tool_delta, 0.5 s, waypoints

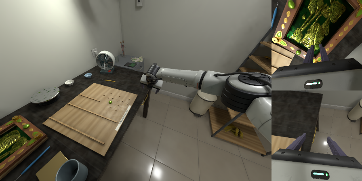R 106 443 526, 7 85 52, 93 14 -35, 96. L -703 447 193, 0 100 0, -95 0 -32, 24. Base. Camera 529, 0 65 76, 100 0 0

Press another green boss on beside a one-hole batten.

R500500500500500500500 L503518500500500499476 B500500500
